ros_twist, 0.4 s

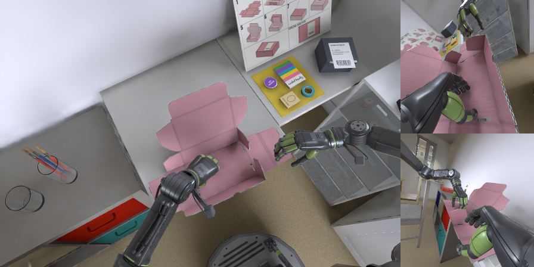R 379 -239 49, -2 64 -77, 59 63 51, 56, tips 15 11 124, 21 82 125, 4 82 125, -13 82 122, -28 84 109. L 466 13 18, 5 1 -100, -29 96 -1, 49, tips 15 -15 124, 21 -79 126, 4 -79 125, -12 -80 121, -28 -82 109. Base. Camera 286 116 903, 34 -17 -92, -49 -87 -2

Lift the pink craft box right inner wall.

right_twist: {linear: {x: 0.000, y: -0.030, z: -0.064}, angular: {x: 0.26, y: -0.14, z: 0.09}}
right_gripper: {position: 0.055}
right_thumb: {thumb_x: 0.000, thumb_y: 0.000, thumb_z: 0.000}
right_index: {index_x: 0.000, index_y: 0.000, index_z: 0.000}
right_middle: {middle_x: 0.000, middle_y: 0.000, middle_z: 0.000}
right_ring: {ring_x: 0.000, ring_y: 0.000, ring_z: 0.000}
right_little: {little_x: 0.000, little_y: 0.000, little_z: 0.000}
left_twist: {linear: {x: 0.000, y: 0.000, z: 0.000}, angular: {x: 0.00, y: 0.00, z: 0.00}}
left_gripper: {position: 0.052}
left_thumb: {thumb_x: 0.000, thumb_y: 0.000, thumb_z: 0.000}
left_index: {index_x: -0.001, index_y: -0.003, index_z: 0.000}
left_middle: {middle_x: 0.000, middle_y: 0.000, middle_z: 0.000}
left_ring: {ring_x: 0.000, ring_y: 0.000, ring_z: 0.000}
left_little: {little_x: 0.000, little_y: 0.000, little_z: 0.000}
cmd_vel: {linear: {x: 0.000, y: 0.000}, angular: {z: 0.000}}
